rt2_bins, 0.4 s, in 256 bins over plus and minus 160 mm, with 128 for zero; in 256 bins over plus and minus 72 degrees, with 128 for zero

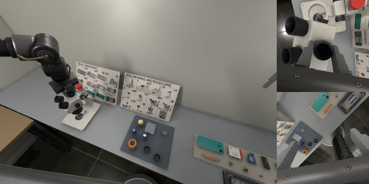R 391 -409 1371, 0 0 -100, -77 -64 0, 110. L 495 431 1152, 15 23 -96, 81 -59 -2, 36. Base. Head 7 48. Camera 129 10 1628, 66 8 -75, 12 -99 0

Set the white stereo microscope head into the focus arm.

0 128 128 128 128 128 128 0 153 177 135 131 125 149 255 128 128 128 128 128
